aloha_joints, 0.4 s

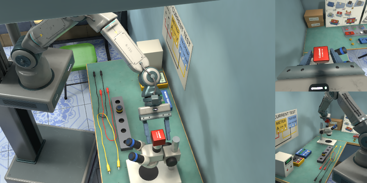R joints -2 41 -26 90 -50 31 -85, 665 -307 1077, 27 -72 -64, -94 -35 0, 62. Torso joints 581. Camera 686 -938 2056, -10 65 -75, 99 16 1
[-0.042, 0.711, -0.453, 1.569, -0.868, 0.538, -1.484, 0.56, 0.581]

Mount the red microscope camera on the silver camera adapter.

[-0.055, 0.666, -0.443, 1.581, -0.861, 0.575, -1.507, 0.56, 0.581]
